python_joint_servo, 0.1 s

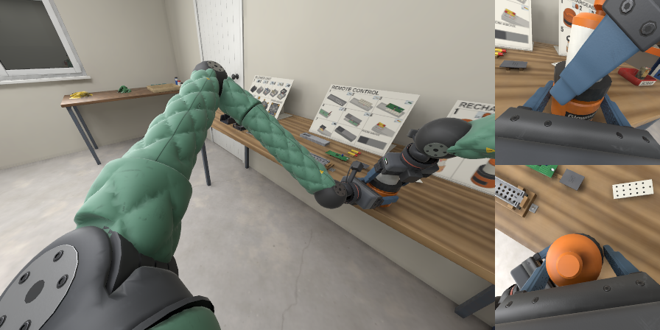R joints 126 25 -123 113 -89 46 53, 750 34 82, 38 24 -89, 54 -84 0, 94. L joints -66 142 47 128 -16 -53 -55, 750 36 42, 84 -52 -16, -53 -85 0, 83. Torso joints 447. Base. Camera 128 61 427, 62 57 -54, 67 -74 -1
right.servo_j([2.195, 0.437, -2.155, 1.971, -1.545, 0.801, 0.932])
right.gripper.move(0.094)
left.servo_j([-1.148, 2.477, 0.818, 2.242, -0.278, -0.929, -0.969])
left.gripper.move(0.083)
torso.move(0.447)
base.move(0.000, 0.000, 0.000)

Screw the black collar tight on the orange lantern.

right.servo_j([2.127, 0.507, -2.091, 1.942, -1.409, 0.767, 0.458])
left.servo_j([-1.142, 2.477, 0.817, 2.243, -0.269, -0.924, -0.970])
left.gripper.move(0.073)
torso.move(0.445)
